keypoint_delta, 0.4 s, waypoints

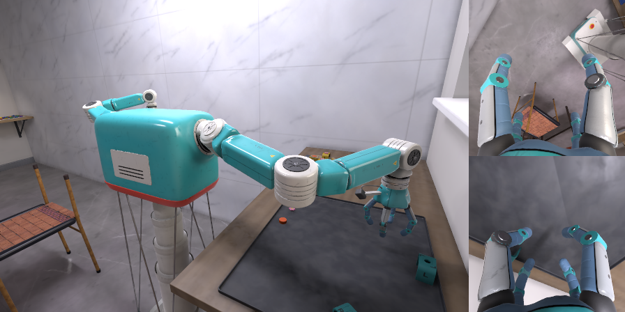R 405 428 580, 0 100 0, 68 0 74, 65, tips 0 -39 123, 39 0 123, 0 39 123, -39 0 123. L -465 321 1364, 0 100 0, 87 0 -50, 126, tips 0 73 123, 73 0 123, 0 -73 123, -73 0 123. Base. Camera 509, -2 33 94, 100 5 0

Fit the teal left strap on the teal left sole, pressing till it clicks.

R517512418505500489497501507t500501500i500500500m500500500r500500500 L500500500 B500500500
